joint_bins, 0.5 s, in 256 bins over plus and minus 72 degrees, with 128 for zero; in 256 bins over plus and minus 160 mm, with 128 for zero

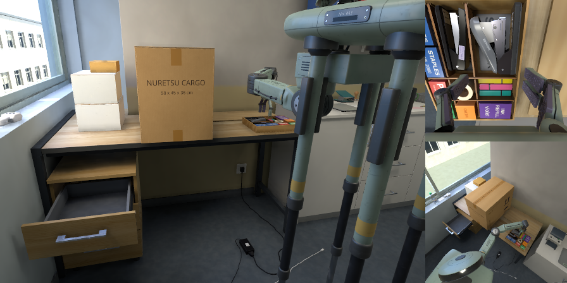R joints -4 94 88 56 -92 -94 50, 834 -272 823, 0 1 -100, 98 -21 0, 104. Torso joints 597. Base. Camera -472 753 1194, 84 -42 -33, -44 -90 2

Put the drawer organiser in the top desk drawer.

127 126 128 129 130 130 127 243 128 128 128 128
